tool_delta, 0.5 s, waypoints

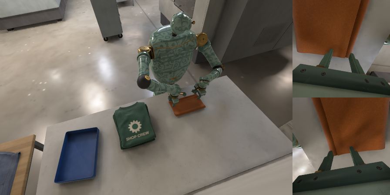R 161 1015 705, -3 99 11, 28 11 -95, 50. L 393 1013 777, -3 99 11, -29 -11 95, 50. Base. Camera 1853, -6 79 61, 100 7 0

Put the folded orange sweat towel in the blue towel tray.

R510479491489500499500 L509520492511500500500
